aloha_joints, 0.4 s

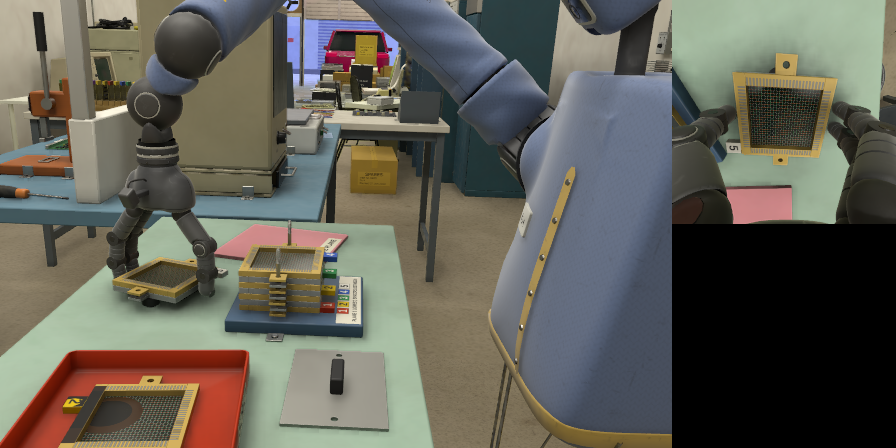R joints 135 15 -132 109 -50 32 -159, 712 -31 29, 0 0 -100, 93 -37 0, 127, tips 0 -76 176, 15 74 178, -15 74 178. Torso joints 463. Base. Camera 455 829 379, -1 -96 -29, -100 0 3
[2.365, 0.263, -2.300, 1.906, -0.879, 0.567, -2.774, 0.83, 0.000, -0.076, 0.176, 0.015, 0.074, 0.178, -0.015, 0.074, 0.178, 0.463, 0.000, 0.000, 0.000]

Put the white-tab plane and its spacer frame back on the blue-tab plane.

[2.365, 0.263, -2.300, 1.906, -0.879, 0.567, -2.774, 0.62, 0.000, -0.062, 0.177, 0.015, 0.060, 0.178, -0.015, 0.060, 0.178, 0.463, 0.000, 0.000, 0.000]
